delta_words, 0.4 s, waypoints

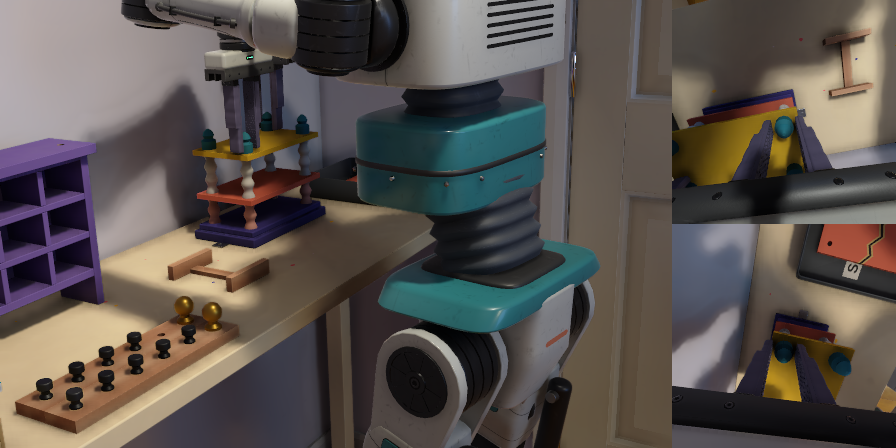R -148 326 1766, 0 100 0, 89 0 -46, 34. L -173 325 1566, 0 100 0, -57 0 -82, 34. Base. Camera 510, -1 29 96, 100 4 0

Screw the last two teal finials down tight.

R right 0 ccw 51 L right 0 ccw 50 B500500500
